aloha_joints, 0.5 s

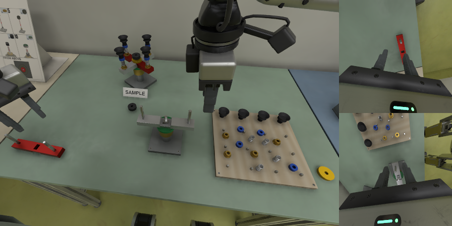R joints 103 21 -88 109 -76 98 -1, 353 -45 1010, 0 -10 -100, -100 0 0, 37. L joints 100 94 -97 127 -88 93 -88, 301 379 939, 0 0 -100, -85 52 0, 42. Torso joints 381. Base. Camera 115 9 1248, 62 7 -78, 12 -99 0
[1.752, 1.641, -1.694, 2.221, -1.544, 1.623, -1.539, 0.38, 1.797, 0.372, -1.527, 1.908, -1.330, 1.716, -0.022, 0.33, 0.381, 0.000, 0.000, 0.000]

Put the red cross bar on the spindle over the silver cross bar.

[1.643, 1.740, -1.764, 2.234, -1.653, 1.480, -1.157, 0.38, 1.820, 0.819, -1.434, 2.122, -1.266, 1.798, -0.228, 0.33, 0.382, 0.000, 0.000, 0.000]
